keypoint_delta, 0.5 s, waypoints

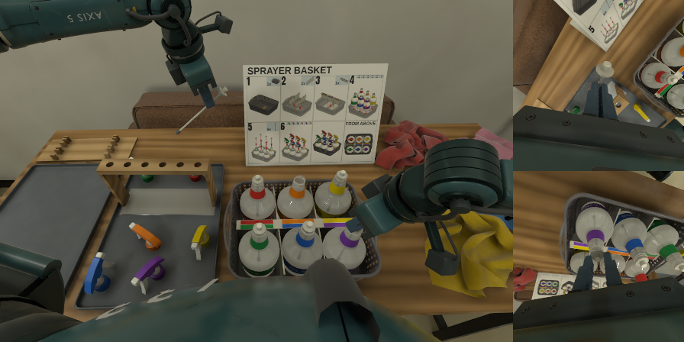R 188 393 227, -14 95 27, -88 0 -47, 19. L -108 296 479, 13 96 25, 42 18 -89, 3. Base. Head 15 48. Camera 1376, 0 74 67, 100 0 0

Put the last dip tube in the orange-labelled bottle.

R495444501483493518475489514 L538486464537492475561493470 B500500500
